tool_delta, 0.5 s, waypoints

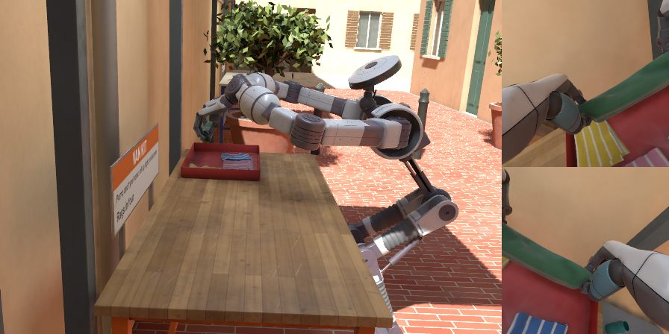R -176 451 2444, -11 99 0, -99 -11 6, 0, tips 22 50 152, 29 71 154, 6 69 153. L -182 450 2206, -11 99 -1, 99 11 -1, 0, tips 22 -51 151, 30 -71 154, 6 -67 153. Base. Camera 1459, 1 26 97, 100 -4 0

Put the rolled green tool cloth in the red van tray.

R500500499t503522491i499486494m500494497 L500500500t502480491i499516494m501505498 B502464500
